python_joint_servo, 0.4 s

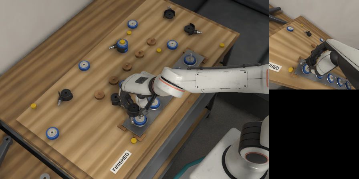R joints -26 -19 133 -36 39 33, 475 167 121, 0 2 -100, 100 2 0, 41, tips 21 34 177, 34 96 178, 9 97 178, -15 61 79, -31 60 72. Torso joints 379. Base. Camera 5 650 1190, 40 -41 -82, -72 -69 -1
arm.servo_j([-0.453, -0.326, 2.326, -0.626, 0.674, 0.576])
arm.gripper.move(0.041)
arm.move_thumb(0.021, 0.034, 0.177)
arm.move_index(0.034, 0.096, 0.178)
arm.move_middle(0.009, 0.097, 0.178)
arm.move_ring(-0.015, 0.061, 0.079)
arm.move_little(-0.031, 0.060, 0.072)
torso.move(0.379)
base.move(0.000, 0.000, 0.000)

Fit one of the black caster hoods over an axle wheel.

arm.servo_j([-0.430, -0.325, 2.320, -0.946, 0.969, 1.032])
arm.gripper.move(0.026)
arm.move_thumb(0.022, 0.049, 0.174)
arm.move_index(0.033, 0.088, 0.176)
arm.move_middle(0.008, 0.090, 0.176)
arm.move_ring(-0.015, 0.062, 0.079)
arm.move_little(-0.030, 0.059, 0.072)
